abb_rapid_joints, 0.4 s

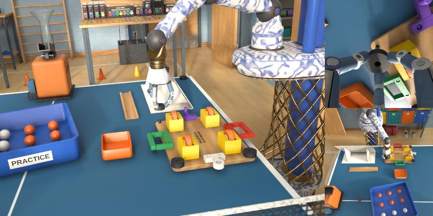R joints -15 67 22 59 -24 58 -84, 614 258 96, 0 0 -100, -51 86 0, 33, tips 0 -26 146, 20 12 146, -21 12 146. Torso joints 592. Base. Camera 779 1458 566, -13 -92 -37, -99 16 -5
MoveAbsJ [-14.8,67.4,21.7,58.5,-24.0,57.8,-83.7], vmax, fine, tool0;
g_MoveTo 32.6;
Set_thumb [0.0,-25.6,146.1];
Set_index [19.7,11.6,146.0];
Set_middle [-21.1,12.5,146.2];
Set_torso [592.1];
Set_base [0.0,0.0,0.0];

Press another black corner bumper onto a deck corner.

MoveAbsJ [-15.9,72.4,20.4,56.4,-25.2,54.2,-83.2], vmax, fine, tool0;
g_MoveTo 17.5;
Set_thumb [0.0,2.5,131.1];
Set_index [-7.5,-9.2,126.0];
Set_middle [9.0,-8.9,125.2];
